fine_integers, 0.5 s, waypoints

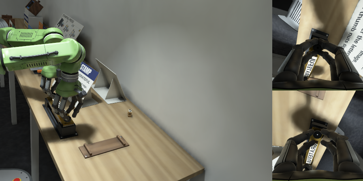R 412 -123 91, 0 0 -100, -76 -65 0, 16, tips 18 -16 147, 18 16 147, -18 16 146, -18 -16 146. L 333 61 75, 0 0 -100, 76 65 0, 0, tips 19 6 146, 18 -5 146, -18 -5 145, -18 6 146. Base. Camera 442 -907 600, 25 87 -43, 97 -19 18
41173,-12316,9118,-28537,13110,17,1647,1843,-1606,14683,1842,1641,14661,-1842,1635,14631,-1842,-1614,14632,33278,6087,7485,-13051,-28562,19,0,1894,588,14591,1842,-479,14637,-1842,-548,14528,-1842,567,14560,0,0,0

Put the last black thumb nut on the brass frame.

41167,-12312,9120,-28533,13107,23,1665,1843,-1587,14688,1842,1615,14659,-1842,1626,14635,-1842,-1697,14668,33234,6111,7078,-15652,-27211,22,38,1820,-613,13989,1842,1504,13543,-1842,1143,13635,-1842,-1211,13667,2,-23,-2
